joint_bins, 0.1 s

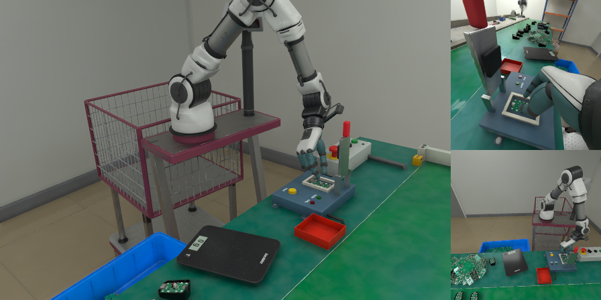R joints -17 37 18 126 -79 55 -166, 754 29 77, 42 5 -91, 10 -100 0, 9, tips 15 30 124, 15 64 126, 6 43 74, -10 41 66. Camera 1460 -877 646, -73 56 -40, 63 78 -5

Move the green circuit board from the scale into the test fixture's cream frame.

128 128 128 128 128 128 128 23 128 128 128 128 128 128 128 128 128 128 128 128
